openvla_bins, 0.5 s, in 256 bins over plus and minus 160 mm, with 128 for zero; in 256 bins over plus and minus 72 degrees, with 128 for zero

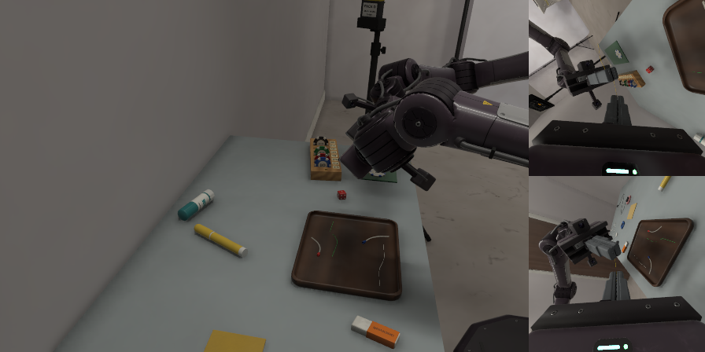R 230 -37 815, -21 65 -73, -31 66 68, 1. L 184 -54 803, 10 -4 99, -69 72 10, 0. Camera 462, 0 -90 -44

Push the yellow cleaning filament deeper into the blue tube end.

128 128 128 128 128 128 11 127 130 128 128 136 102 11
